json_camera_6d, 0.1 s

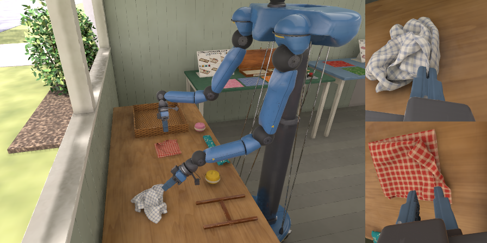R -112 55 1650, 10 99 11, -21 -9 97, 24. L -84 322 1222, -74 66 17, 8 -17 98, 2. Base. Camera 929, -2 -88 -48
{"right": {"position": [-0.112, 0.055, 1.650], "rotation": [-0.972, 0.121, -0.201, -0.213, -0.091, 0.973], "gripper": 0.024}, "left": {"position": [-0.084, 0.322, 1.222], "rotation": [-0.674, -0.735, -0.073, 0.077, -0.168, 0.983], "gripper": 0.002}, "base": [0.000, 0.000, 0.000]}

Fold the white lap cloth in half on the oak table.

{"right": {"position": [-0.112, 0.055, 1.650], "rotation": [-0.972, 0.121, -0.201, -0.213, -0.091, 0.973], "gripper": 0.024}, "left": {"position": [-0.093, 0.294, 1.204], "rotation": [-0.673, -0.736, -0.074, 0.076, -0.168, 0.983], "gripper": 0.004}, "base": [0.000, 0.000, 0.000]}
